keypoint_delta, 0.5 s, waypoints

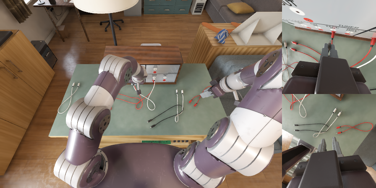R 337 551 373, -24 93 28, 77 1 64, 24. L -51 692 558, -21 88 41, 97 23 2, 10. Base. Head 0 55. Camera 783, 0 83 56, 100 0 0

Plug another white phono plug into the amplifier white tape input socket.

R500500499 L498507519493498503513503504
